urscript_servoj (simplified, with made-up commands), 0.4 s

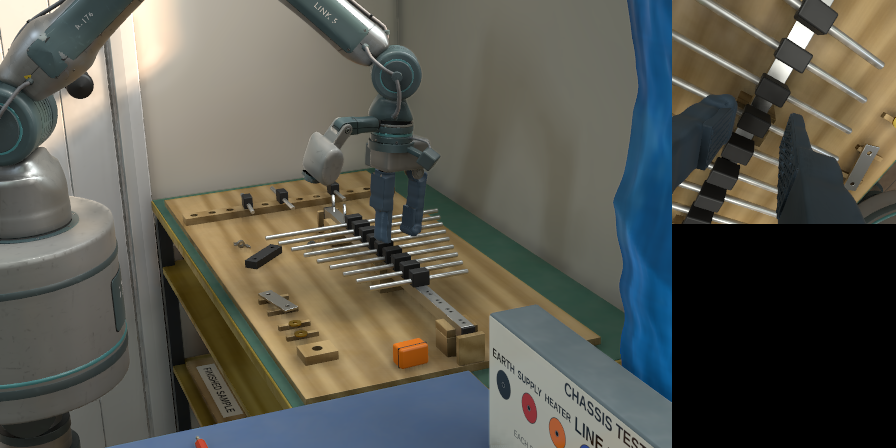R joints 16 41 93 -4 52 -124, 580 -174 118, -10 -3 -99, -93 -35 11, 37. Torso joints 147. Base. Camera 177 -1748 707, 19 92 -33, 97 -22 -5
servoj([0.2806, 0.7109, 1.6152, -0.0783, 0.9029, -2.1640])
rq_move(149)
set_torso([0.147])
set_base([0.000, 0.000, 0.0000])

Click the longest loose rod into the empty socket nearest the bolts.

servoj([0.1101, 0.6296, 1.7743, -0.0719, 0.8089, -2.2854])
set_base([0.000, 0.000, -0.0001])
